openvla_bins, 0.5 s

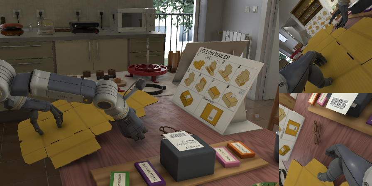R -12 96 1044, 5 2 100, 55 83 -4, 67, tips 15 6 124, 21 88 126, 4 88 125, -13 88 122, -27 89 109. L -334 130 1097, 24 89 40, -87 37 -31, 53, tips 14 -13 124, 21 -80 125, 4 -81 125, -12 -81 122, -28 -83 109. Base. Camera 1219, 1 -96 -30

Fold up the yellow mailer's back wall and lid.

121 123 142 128 128 128 179 128 128 128 128 128 128 128 128 128 128 128 128 128 128 128 128 128 128 128 128 128 136 129 127 128 128 128 128 128 128 128 128 128 128 128 128 128 128 128 128
